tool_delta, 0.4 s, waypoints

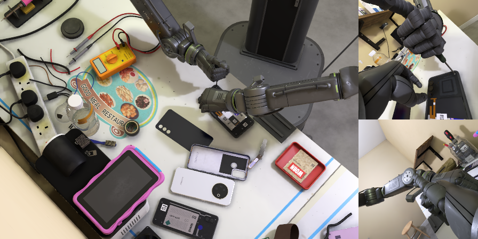R 120 1251 686, 100 -8 -3, -5 -16 -99, 0, tips 59 78 67, 19 36 49, 5 34 44, -10 33 39, -23 30 41. L 44 1342 612, -19 98 7, 92 21 -33, 6, tips 12 -26 105, 13 -52 105, 5 -37 62, -8 -34 56, -18 -33 50. Base. Camera 1380, -3 92 39, 100 3 0

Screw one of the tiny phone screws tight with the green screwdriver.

R494517498460495497500t495503500i499501498m500502501r500502500l500501499 L500500500500500500501t500500499i500499500m500500501r500500501l500500500 B500500500
